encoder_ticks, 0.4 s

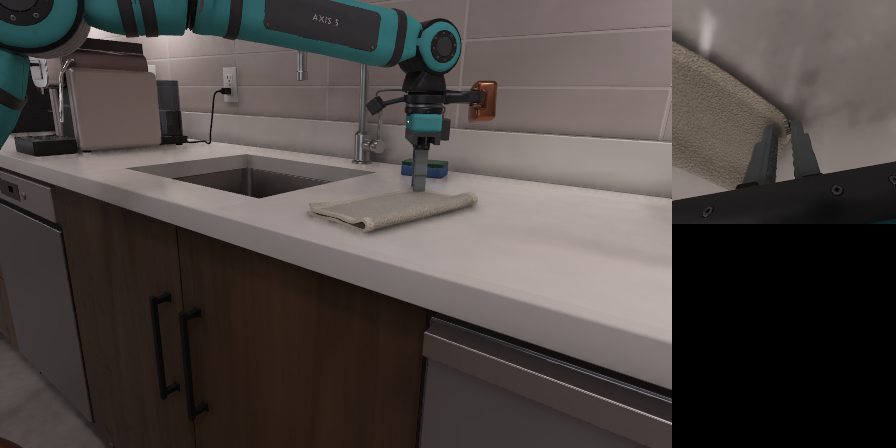R joints 29 28 69 0 83 26, 823 -424 894, 0 0 -100, 82 57 0, 16. Camera 129 -777 1041, 76 59 -28, 62 -79 2
2379,2366,2833,2047,2989,2347,16

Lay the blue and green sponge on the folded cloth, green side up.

2371,2372,2780,2047,3035,2354,16
